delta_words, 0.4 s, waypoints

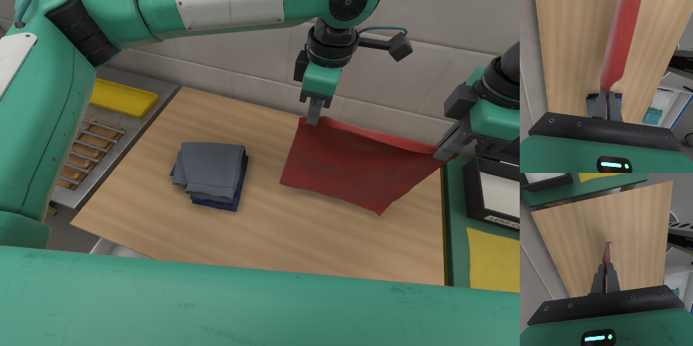R 311 329 257, 1 100 1, -34 1 -94, 4. L 100 329 339, 0 100 1, -34 1 -94, 5. Base. Head 5 57. Camera 1438, 0 84 54, 100 0 0

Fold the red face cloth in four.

R left 1 up 1 away 5 tipaway 0 close 4 L left 1 away 3 tipaway 0 close 5 B498500499
